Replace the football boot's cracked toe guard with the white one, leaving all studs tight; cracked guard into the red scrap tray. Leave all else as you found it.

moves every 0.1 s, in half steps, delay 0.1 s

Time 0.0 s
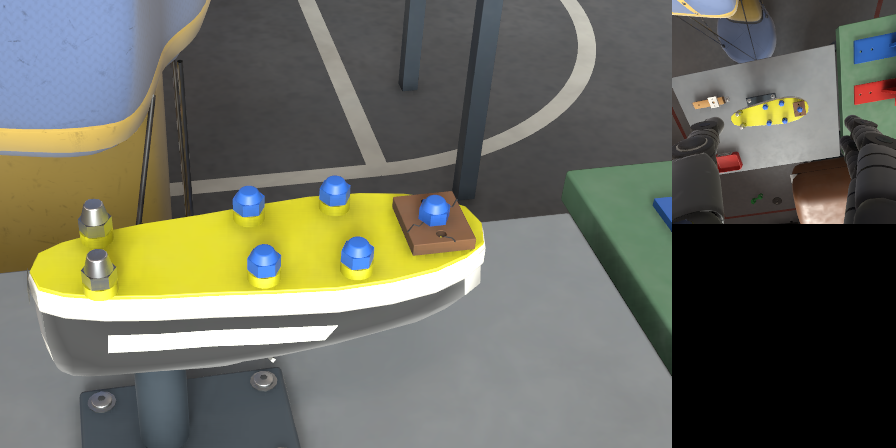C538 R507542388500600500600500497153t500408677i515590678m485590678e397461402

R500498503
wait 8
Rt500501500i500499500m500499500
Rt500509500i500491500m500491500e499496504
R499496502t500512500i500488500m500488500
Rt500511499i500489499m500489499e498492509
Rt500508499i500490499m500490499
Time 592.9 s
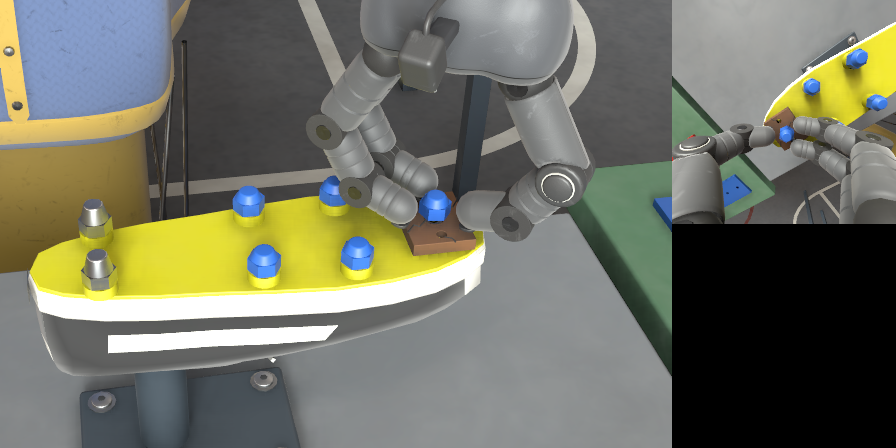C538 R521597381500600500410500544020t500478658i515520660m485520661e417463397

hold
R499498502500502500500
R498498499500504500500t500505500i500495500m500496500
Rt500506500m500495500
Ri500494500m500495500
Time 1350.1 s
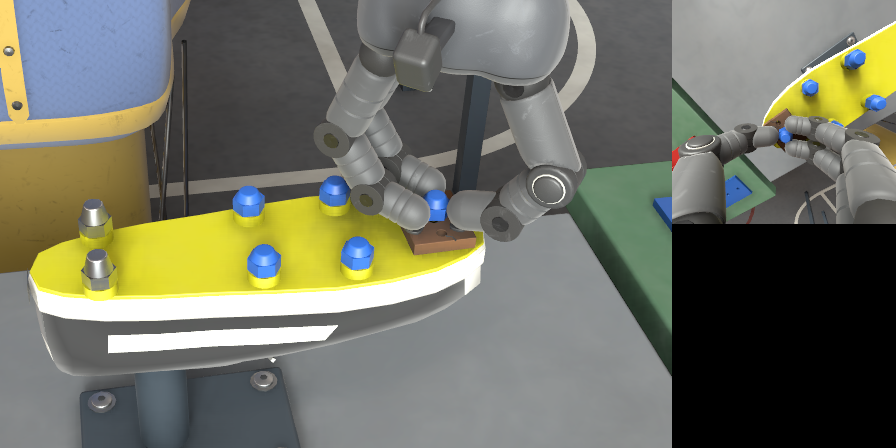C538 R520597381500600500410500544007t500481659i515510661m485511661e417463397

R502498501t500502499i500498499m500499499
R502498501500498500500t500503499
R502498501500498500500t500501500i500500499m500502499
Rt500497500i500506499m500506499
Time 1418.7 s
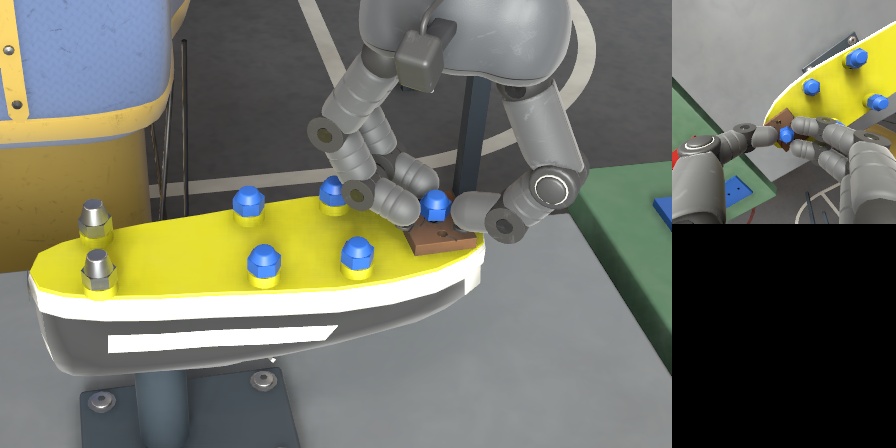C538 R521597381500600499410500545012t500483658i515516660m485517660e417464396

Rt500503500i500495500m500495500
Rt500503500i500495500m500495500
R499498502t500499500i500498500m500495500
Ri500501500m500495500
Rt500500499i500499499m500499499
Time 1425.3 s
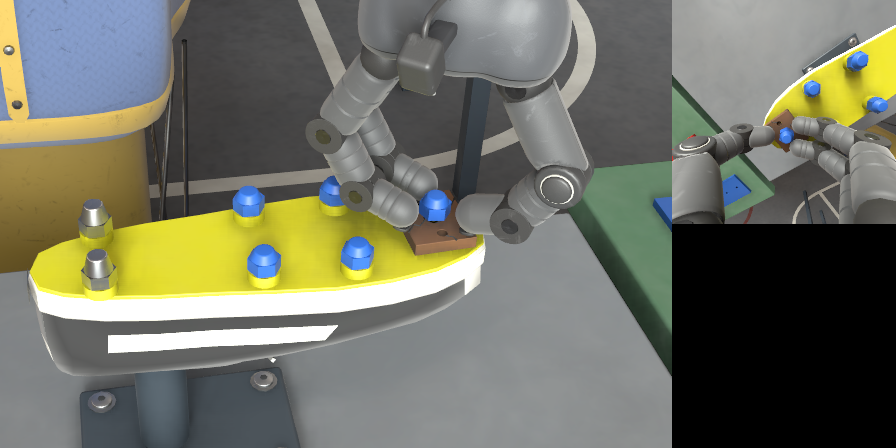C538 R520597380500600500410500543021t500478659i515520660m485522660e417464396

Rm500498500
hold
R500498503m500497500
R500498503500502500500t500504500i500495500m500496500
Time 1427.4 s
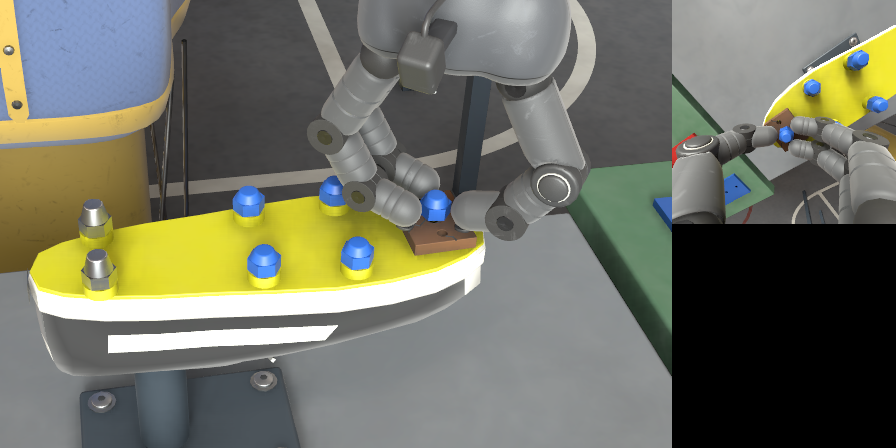C538 R521597381500600500409500542018t500479659i515520660m485519660e416464396

hold
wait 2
R500498500500502500500
R500498500500504500500t500505500i500496500m500496500
R500498500499504502500t500506500i500495500m500495500
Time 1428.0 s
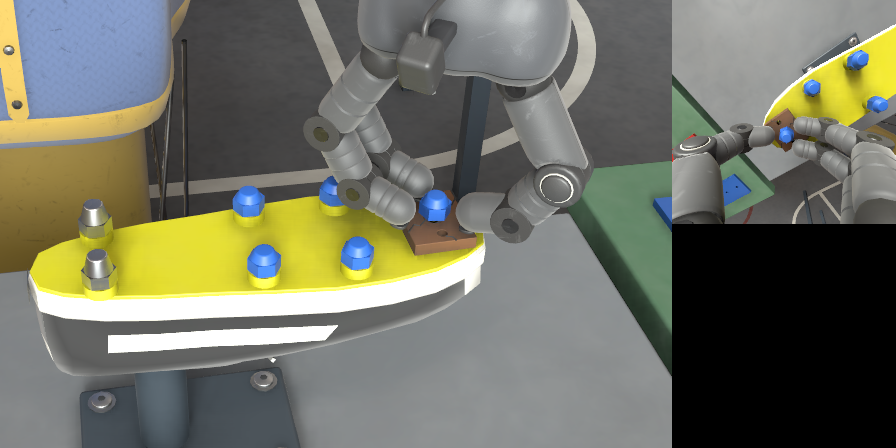C538 R521597381500600500410500543021t500478658i515520660m485521660e416464396

Ri500495500m500495500
Rt500503500i500495500m500495500
Rt500503500i500495500m500495500
Rt500503500i500495500m500495500
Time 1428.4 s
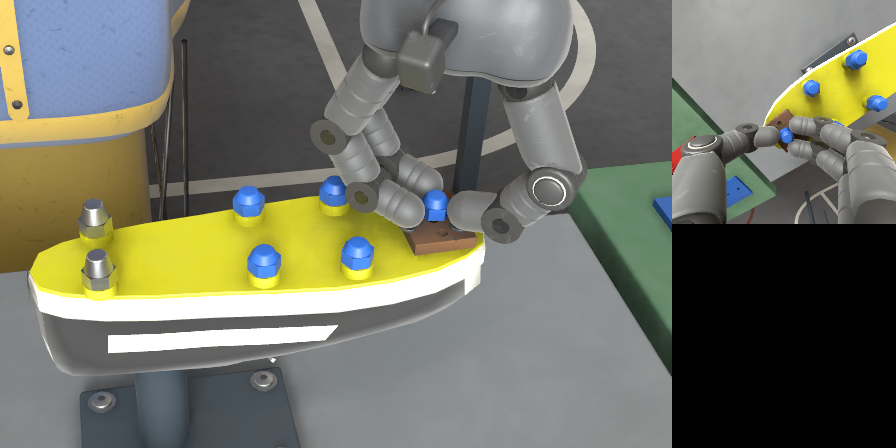C538 R521597380500600500410500544009t500484658i515514660m485515660e417464396

Rt500499500i500495500m500494500
Ri500495500m500494499
Ri500501500m500494499
R502498501500498500500t500503499i500499499m500498498
R502498501t500505498i500498498m500498498
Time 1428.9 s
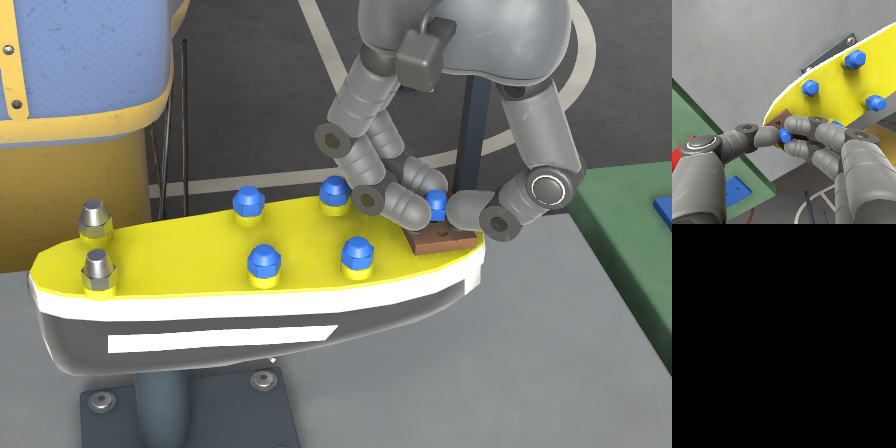C538 R520597381500600500410500544005t500483659i515510661m485511661e417464396

R502498501500498500500t500504498
Rt500500499i500499500m500498500
R499498502500498500500t500497500i500501500m500500501
Rt500496500i500503500m500501500
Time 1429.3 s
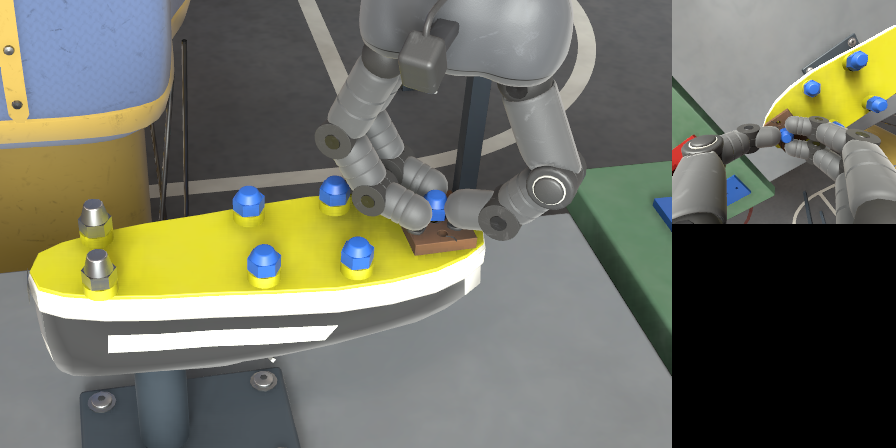C538 R521597380500600500410500543004t500485658i515511660m485512661e417464396

Rt500495500i500504500m500503500
Rt500495500i500505500m500505500
Rt500496500i500508500m500510499
Rt500499500m500510499
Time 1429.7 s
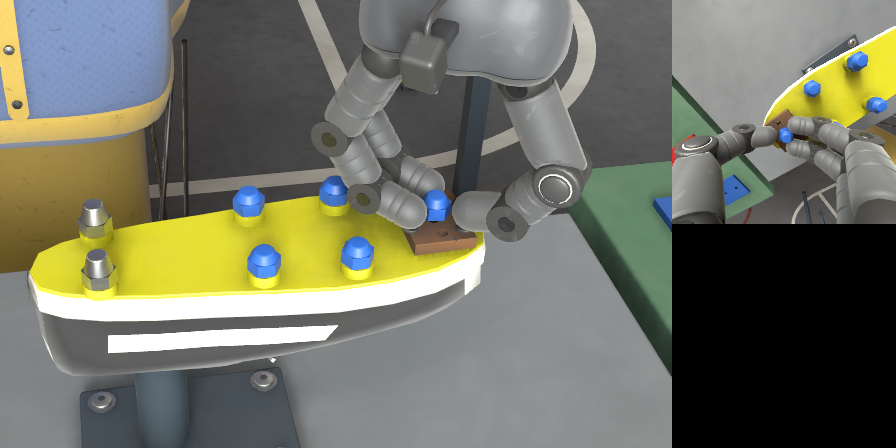C538 R521597380500600500409500543013t500479658i515514660m485514661e417464396

Rm500507499
Rm500501500
Rm500498500
hold
R500498503498502499500
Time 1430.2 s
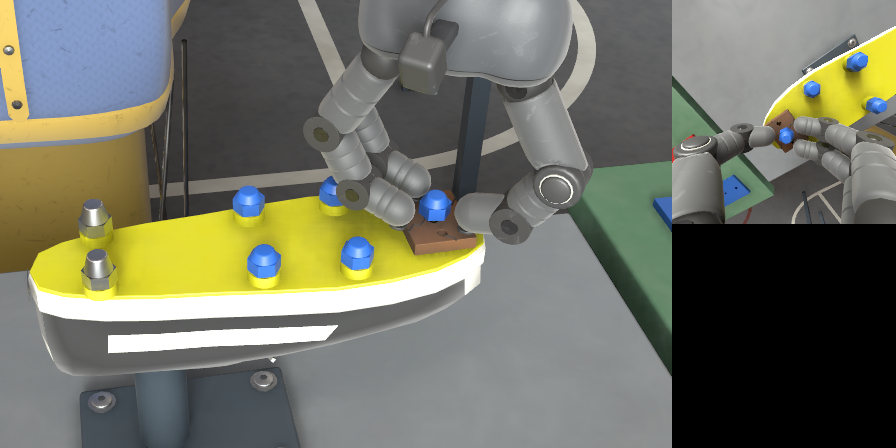C538 R520597380500600500409500543021t500478658i515521660m485522660e417464396

R500498503498504499500t500504501i500495500m500496500
R499496504500504500500m500495500
Rt500504500i500495500m500495500
R500498503t500504500i500495500m500495500
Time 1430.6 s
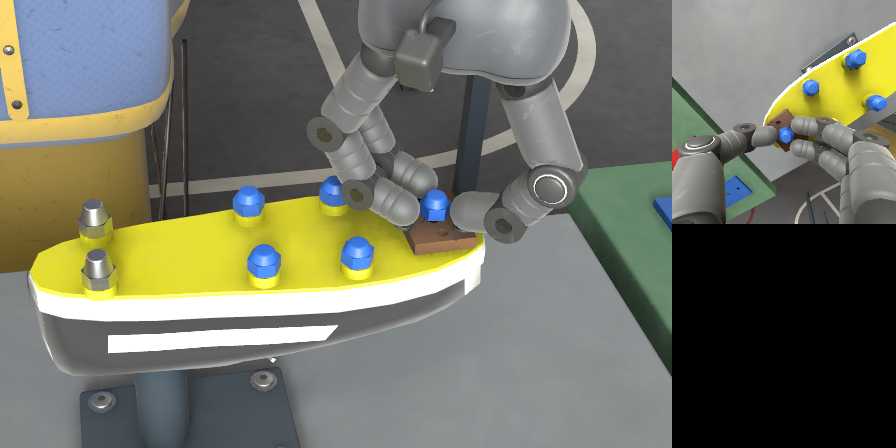C538 R520597381500600500410500545013t500482659i515516660m485517660e417464396

Ri500495500m500495500
Rt500503500i500495500m500495500
Rt500498500i500495500m500495500
Ri500500499m500495500
Rm500494499
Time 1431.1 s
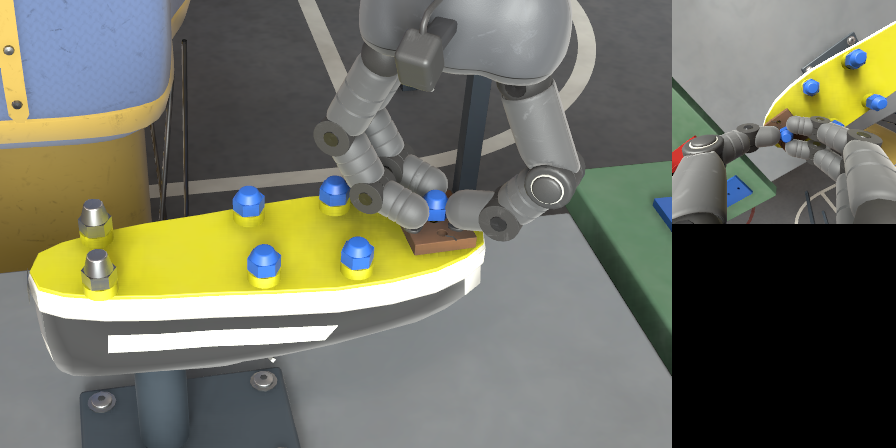C538 R521597381500600500410500545006t500483659i515511661m485512661e417464396

R502498501500498500500t500503499i500498499m500499499
R502498501500496500500t500505498i500496499m500499498
Rt500505498m500499498
Rt500501499i500499499m500501499
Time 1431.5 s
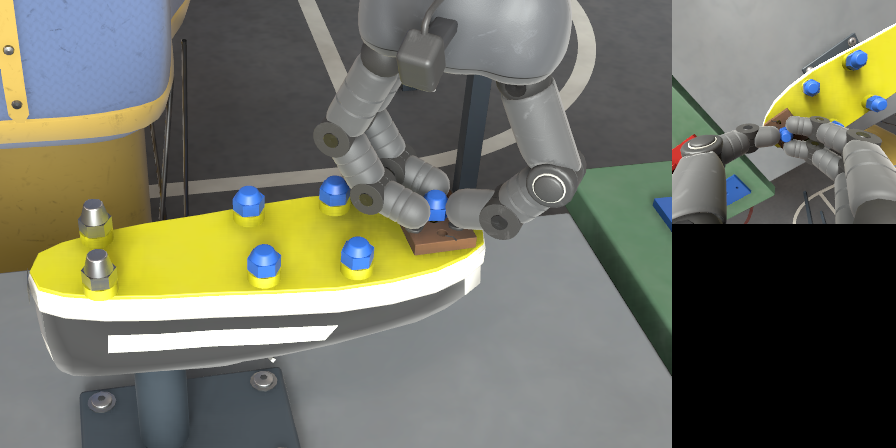C538 R521597381500600500410500543004t500485658i515511660m485511660e417464396

Rt500497500i500505500m500506500
Rt500494500i500509500m500509500
Rt500494500i500509500m500509500
hold
Rm500502500
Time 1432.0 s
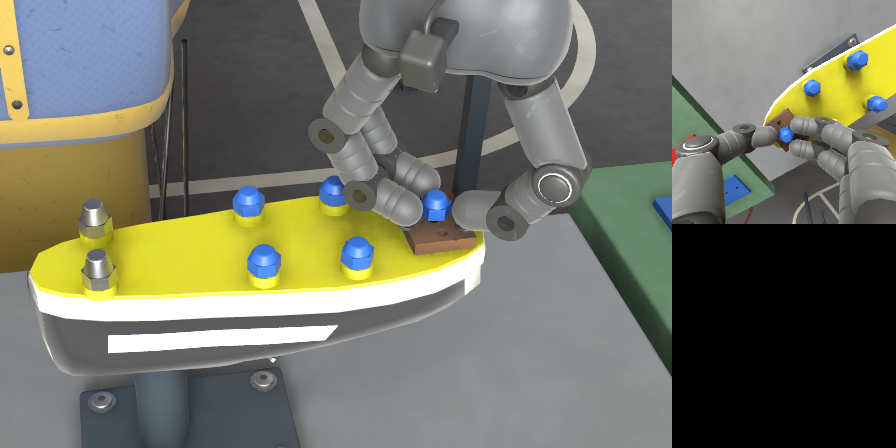C538 R521597381500600500410500543018t500479658i515519660m485520660e417464396

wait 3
R499498502
R499498502500502500500t500505500i500496500m500496500
Rt500506500i500495500m500495500
R499498502500502500500i500495500m500495500
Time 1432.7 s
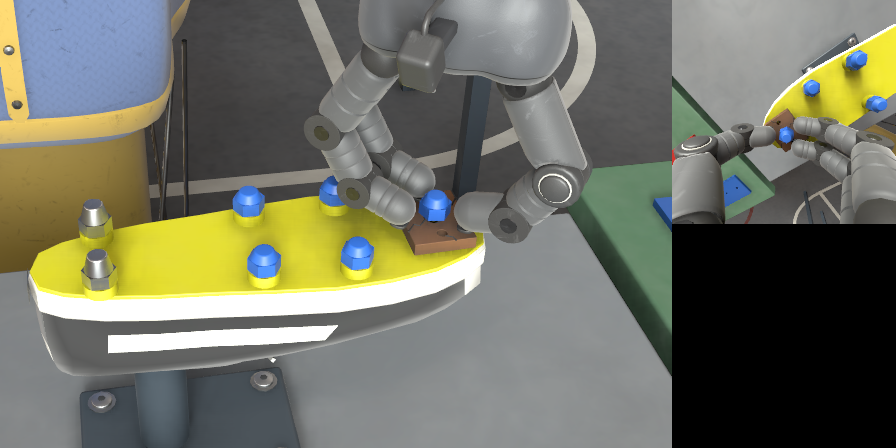C538 R521597381500600500410500544017t500480658i515519660m485519660e417464396

Rt500503500i500495500m500495500
Rt500503500i500495500m500495500
Rt500498500i500495500m500495500
Ri500495500m500495500
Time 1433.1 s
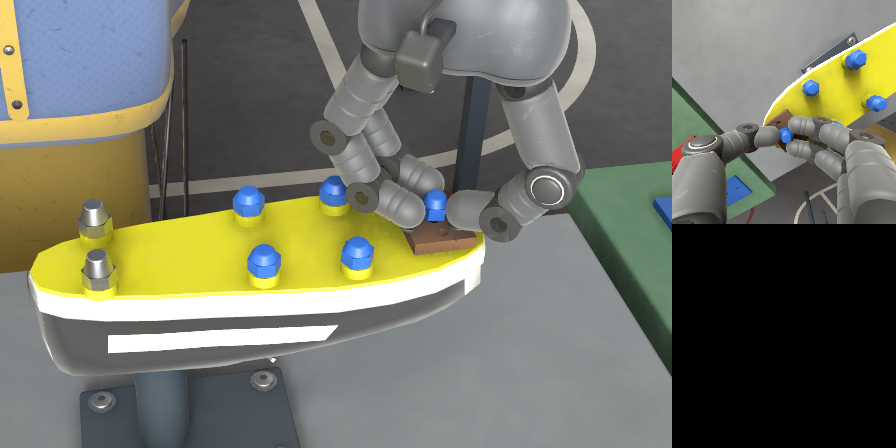C538 R520597381500600500410500544007t500484659i515513660m485514660e417464396

Ri500495500m500495500
Rt500501500i500499500m500498500
R502498501500498500500t500503499i500499498m500499498e502500504
Rt500504498i500498498m500498498
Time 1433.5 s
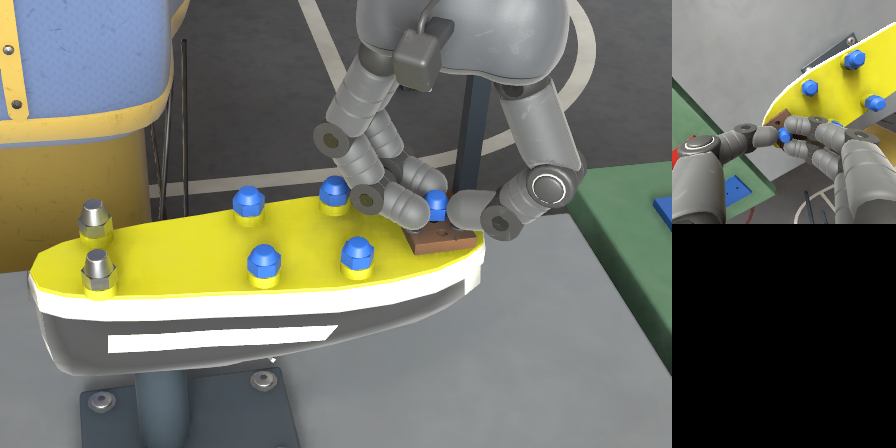C538 R520597381500600500410500544006t500482659i515510661m485511661e417464396

R502498501500498500500t500504498i500497498m500497498
Rt500501499i500500499m500499499
Rt500497500i500506500m500505499
Rt500494501i500510500m500509500
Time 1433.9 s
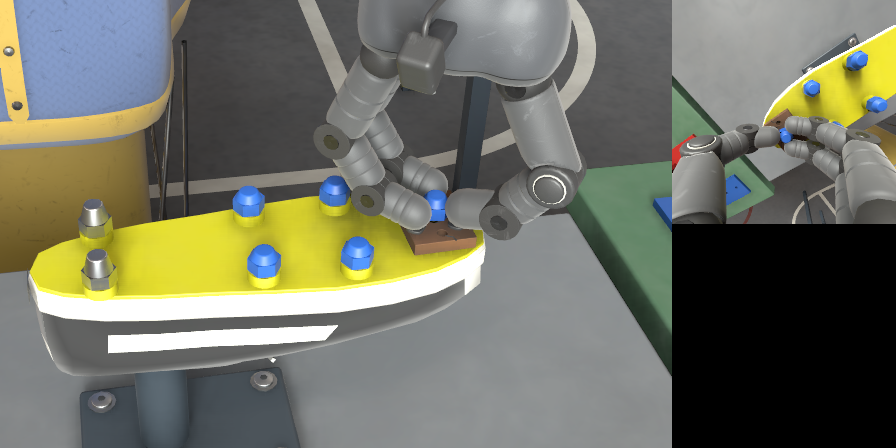C538 R520597381500600500410500543005t500484658i515511660m485512660e417463397

Ri500510500m500509500
hold
Ri500502500m500502500
hold
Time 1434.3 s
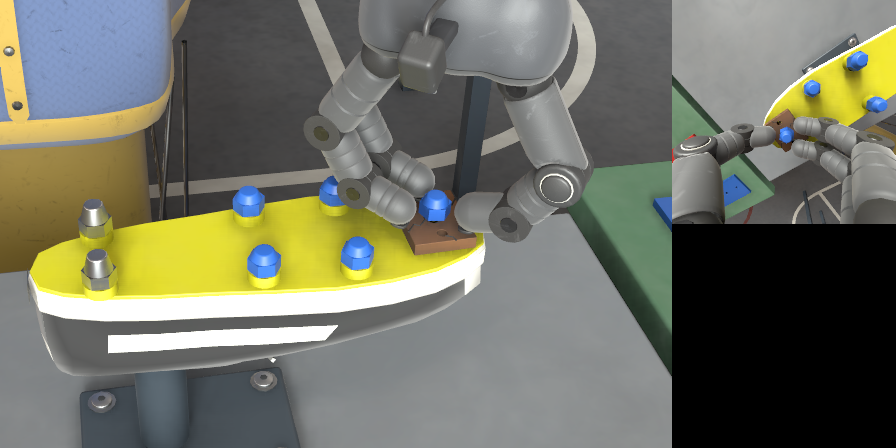C538 R521597381500600500410500543020t500478659i515521660m485521660e417463397

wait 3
R499498502500504500500t500505500i500496500m500496500
Rt500506500m500495500
R500498503i500496500m500495500
Rt500504500i500496500m500495500
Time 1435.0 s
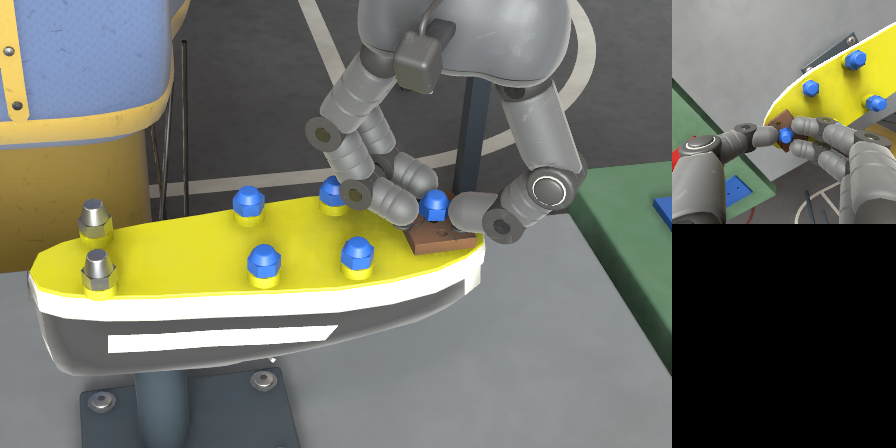C538 R520597380500600500410500545012t500483659i515517660m485517660e417464396

Rt500503500i500496500m500495500
Rt500498500i500496500m500495500
Ri500496501m500495500
Ri500496501m500495500
Ri500495500m500495500
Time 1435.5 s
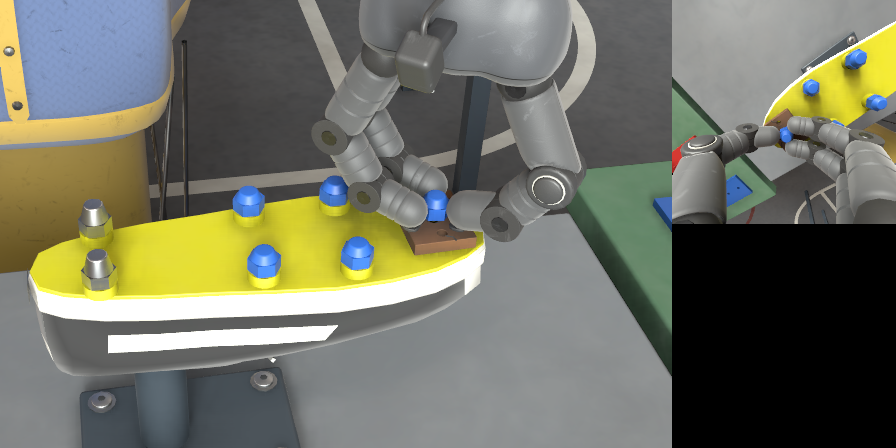C538 R520597381500600500410500544007t500482659i515512661m485511661e417464396

R499498502498498499500t500502499i500499499m500499499
R500500500498496499500t500504498i500499498m500498498
Rt500505498i500499498
R502498501t500502499i500501499m500501499
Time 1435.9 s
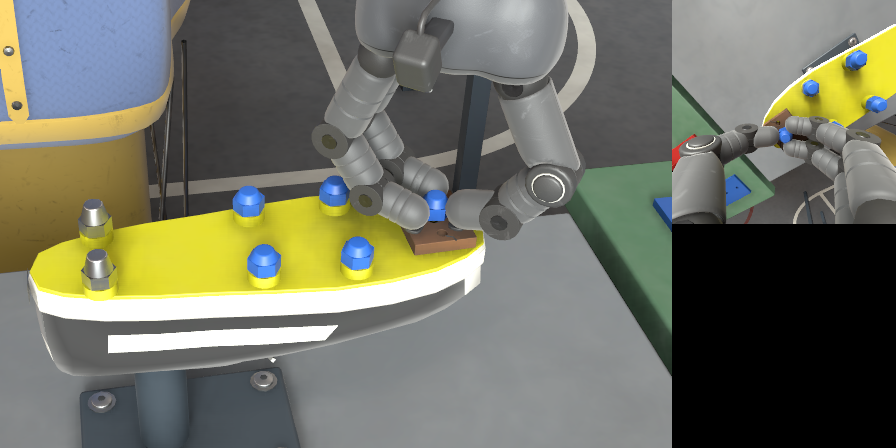C538 R520597381500600499410501543005t500484658i515511660m485510660e416463397

Rt500497500i500506500m500506500
Rt500494501i500509501m500509500
Rt500494501i500509501m500509500
Ri500505500
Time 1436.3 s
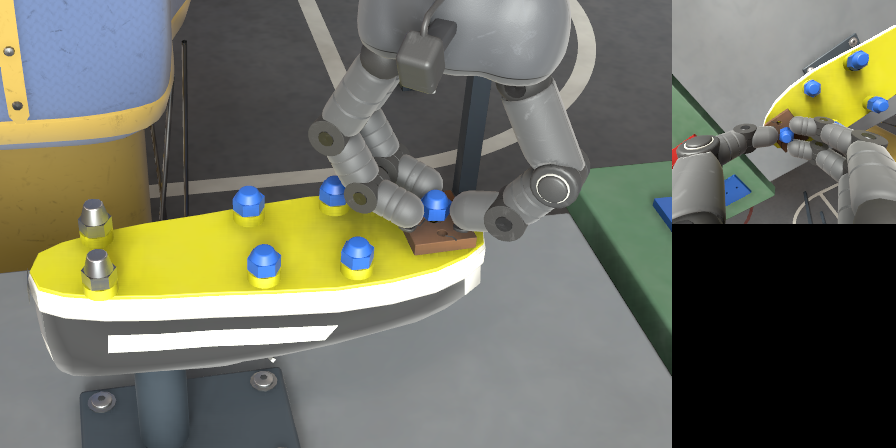C538 R521597381500600499410501543014t500480658i515517660m485517660e416463397

hold
Rm500501500
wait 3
R499498502500502500500
R500498503500504500500t500505500i500496500m500496500
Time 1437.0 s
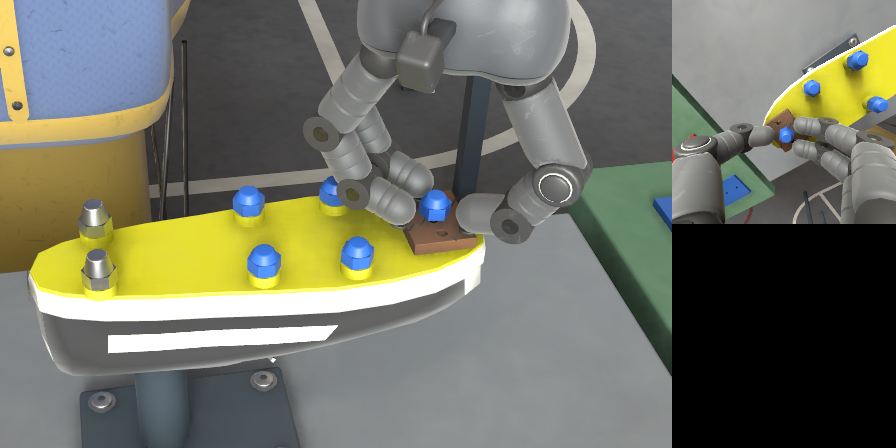C538 R520597381500600500410501543021t500477659i515520660m485521660e416463396

R500498503t500506500i500495500m500495500
Rm500495500
Rt500504500i500495500m500495500
Rt500503500i500495500m500495500
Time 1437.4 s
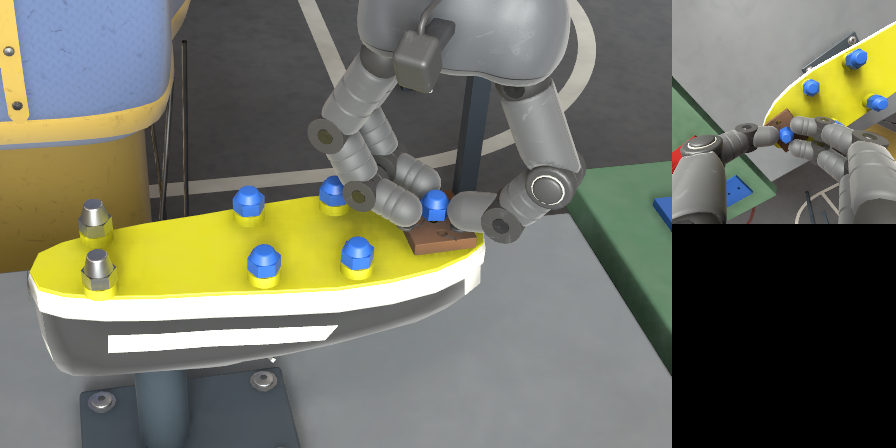C538 R521597381500600500410501545011t500483659i515516660m485516660e416464396

Rt500500499i500495500m500495500
Rt500498499i500495500m500495500
Ri500501500m500495500
Rt500501500i500499500m500498500
R502498501500498500500t500503499i500499499m500499499
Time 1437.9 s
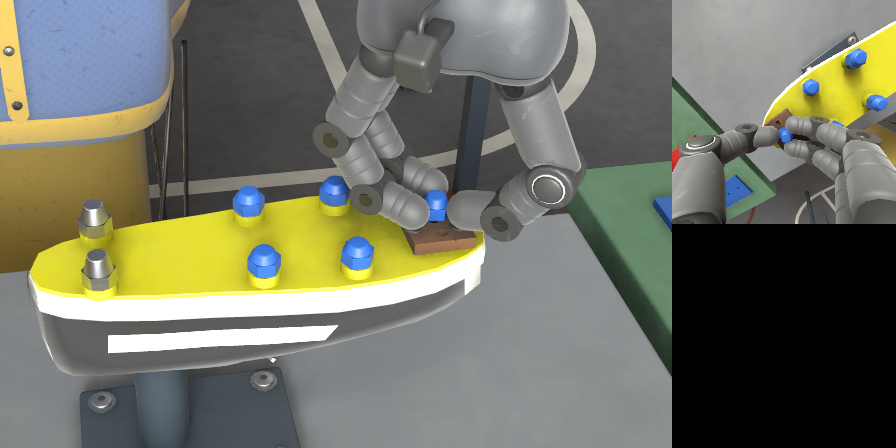C538 R520597381500600500410500544006t500482658i515511660m485511661e416464396

Rt500505498i500497498m500498498
R499498502500496500500t500502499i500498499
R499498502t500499500i500499500m500499500
Rt500498501i500501501m500501501
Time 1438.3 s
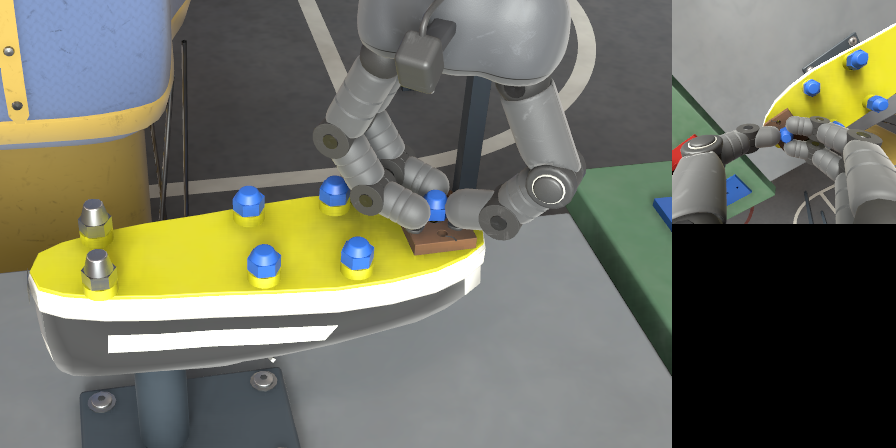C538 R520597381500600500409500542005t500484658i515511660m485511660e416463396

Rt500497500i500503500m500502500
Rt500496500i500504500m500504500
Rt500495500i500505500m500505500
Rt500496500i500507500m500510500
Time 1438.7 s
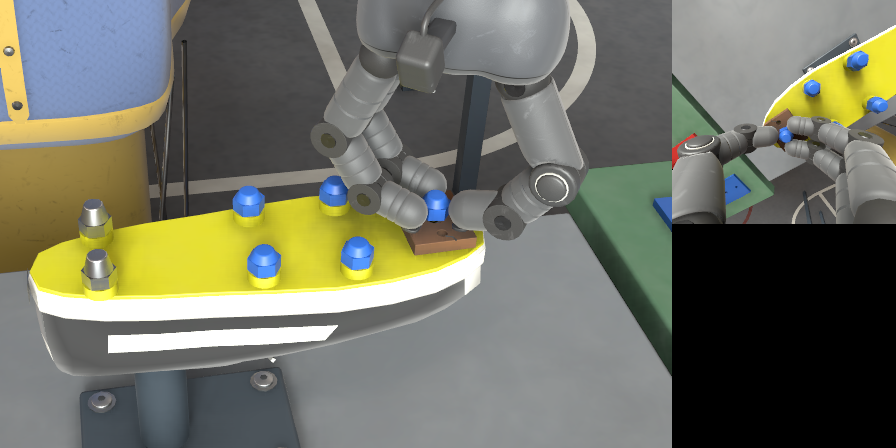C538 R521597381500600500409500542010t500481658i515514660m485513660e416463396

Rt500498500m500510499
Rm500506500
Rm500501500
Rm500498500
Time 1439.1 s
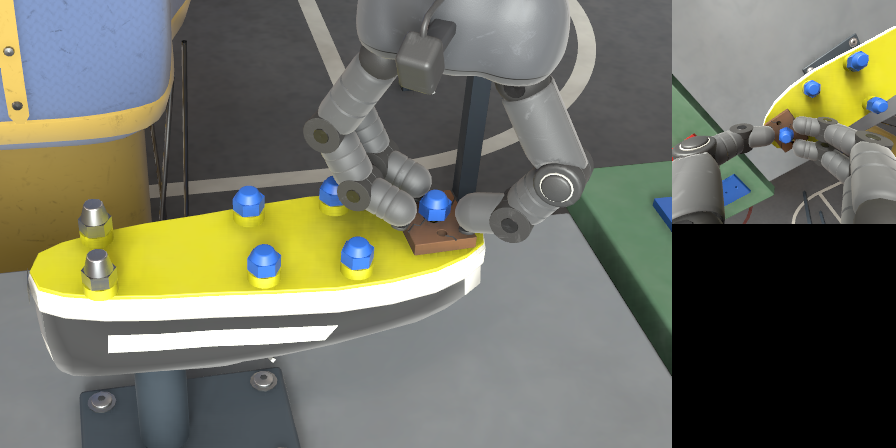C538 R520597381500600500409500542021t500477658i515520660m485523660e416463396

hold
R500498503500504500500
R500498503500506500500t500504500i500496500m500496500
Rt500505500i500495500m500495500
Ri500495500m500495500
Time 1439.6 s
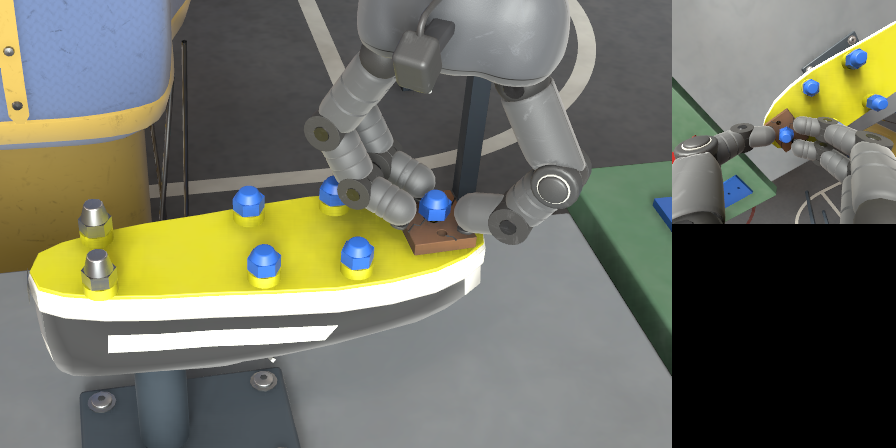C538 R521597381500600500411500545017t500479658i515519660m485519660e416464396

Rt500504500i500495500m500495500
Ri500495500m500495500
Rt500503500i500495500m500495500
Rt500499500i500495500m500495500
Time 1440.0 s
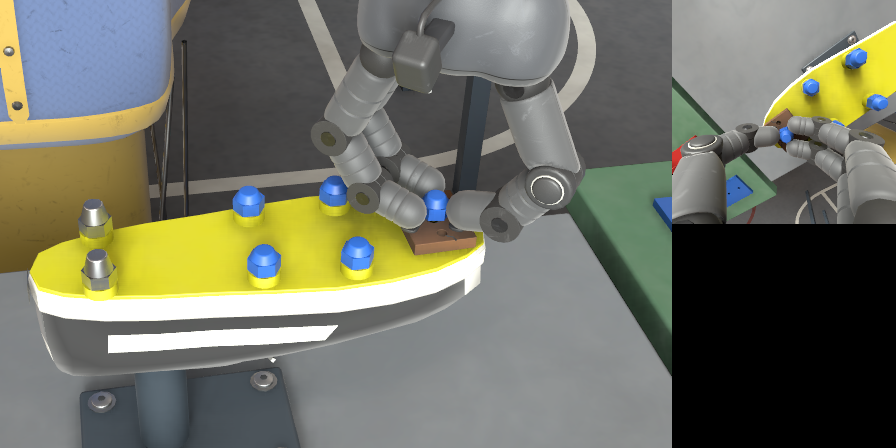C538 R521597381500600500411500545006t500484659i515512661m485512660e416464396

Ri500500499m500495500
Rt500500499i500499499m500499499
R502498501500498500500t500503499i500498499m500499499
R502498501500496500500t500505498i500497499m500499498
Rt500503499i500498499m500498499
R500498503500498500500t500499500i500499500m500499500
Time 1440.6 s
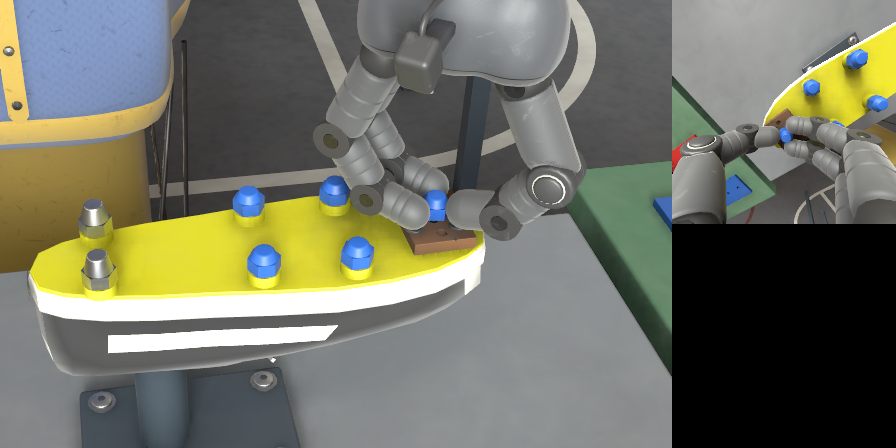C538 R521597381500600500410500543005t500484658i515511660m485511660e416464396

Rt500497500i500501500m500501500
Rt500496500i500503500m500502500
Rt500496500i500504500m500504500
Rt500495500i500505500m500505500
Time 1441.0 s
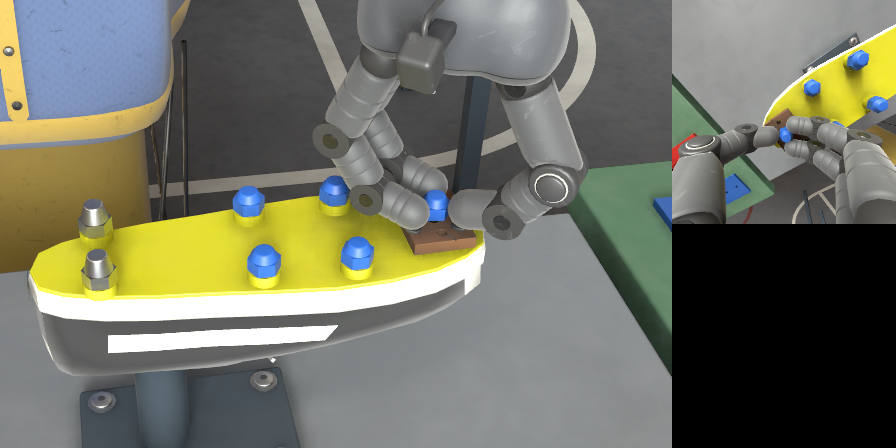C538 R521597381500600500410500543008t500482658i515512660m485512660e416464396

R499498502i500508500m500509500
Rt500499500m500506500
Ri500504500
Ri500501500
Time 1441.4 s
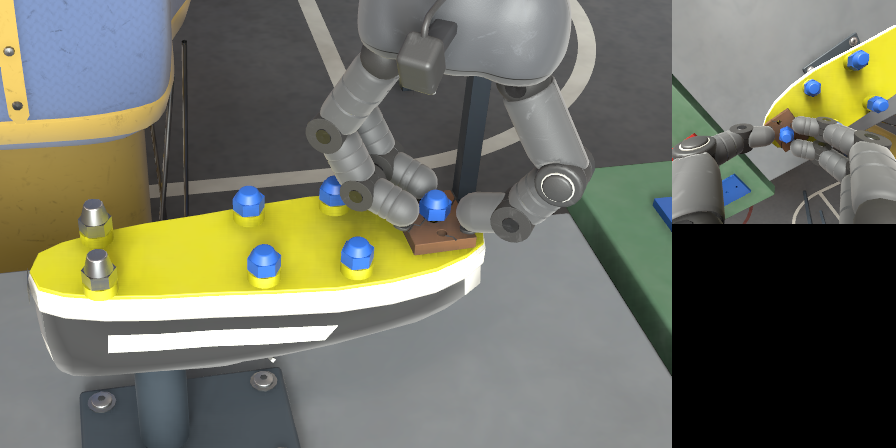C538 R521597381500600500410500543020t500478658i515520660m485520660e416464396

hold
hold
R499498502499502502500
R499496502499504502500t500504501i500495500m500495500
R500498503500504500500t500505501
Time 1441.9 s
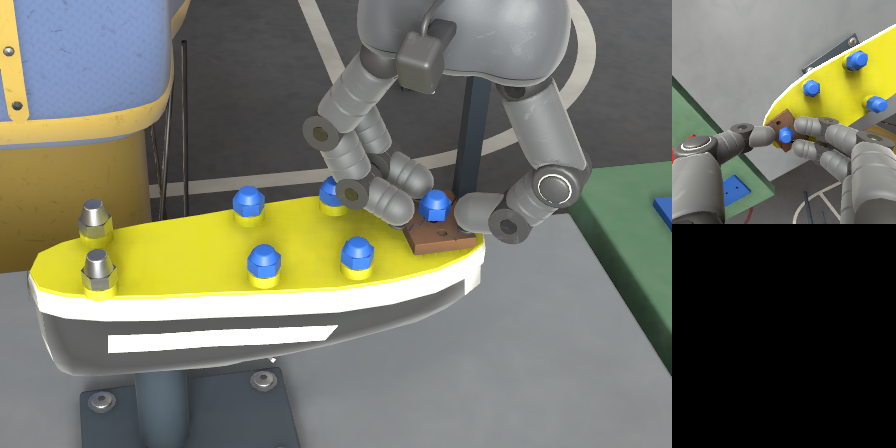C538 R520597381500600500410500544019t500479659i515520660m485520660e417463397

R500498503t500505500i500495500m500494500
Rt500504500i500495500m500494500
Rt500503500i500495500m500494500
Rt500498500i500495500m500494500
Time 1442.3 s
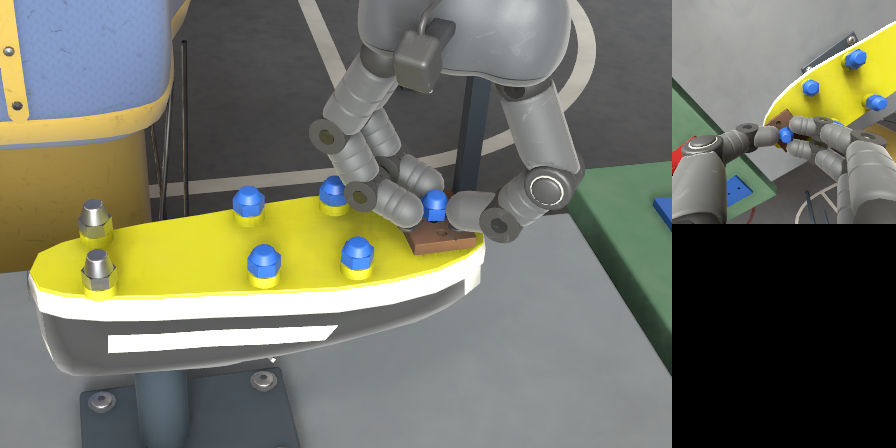C538 R521597381500600500411500545007t500484659i515514660m485513661e416464396

Rt500498499i500495499m500494499
Rt500500499i500499499m500499499
Rt500504498i500499498m500498498
R502498501500498500500t500505498i500498499m500497498
R500498500500496500500t500506497i500496498m500496497
